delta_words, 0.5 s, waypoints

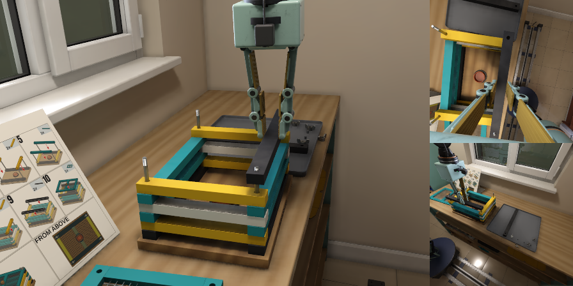R 103 279 788, 3 100 3, 96 -2 -29, 29. Base. Camera 492, -2 37 93, 100 5 0

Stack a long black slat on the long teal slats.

R right 2 down 5 away 2 tipnear 1 tipleft 2 close 17
